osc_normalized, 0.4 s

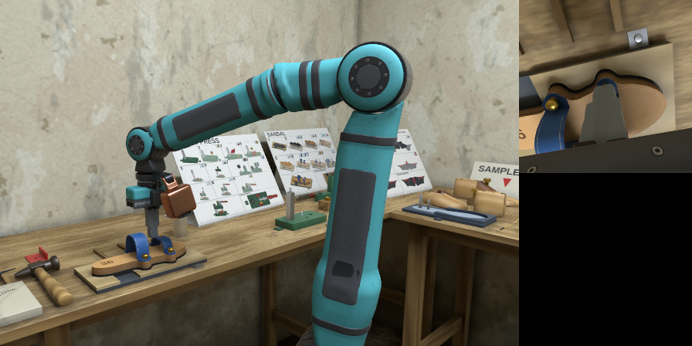R 515 13 66, 0 0 -100, -36 -93 0, 0. Camera -189 782 386, 46 -87 -17, -89 -46 0

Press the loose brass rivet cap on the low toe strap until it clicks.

[-0.002, -0.001, -0.119, 0.000, 0.000, 0.000, 0.99]
